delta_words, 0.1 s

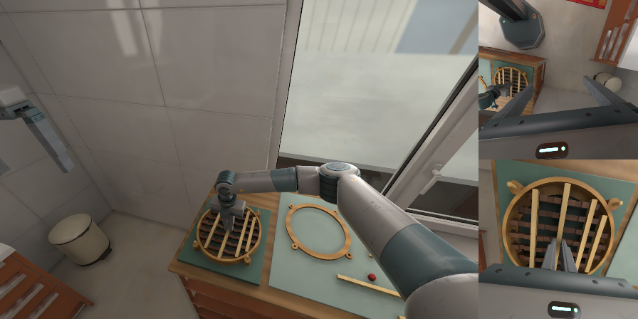R -43 679 434, 0 100 0, 96 0 -26, 11. L -452 242 300, 0 100 0, -100 0 -7, 128. Base. Camera 741, 0 59 81, 100 0 0

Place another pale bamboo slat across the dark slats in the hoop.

R right 0 open 15 L right 0 tipaway 0 B500500500
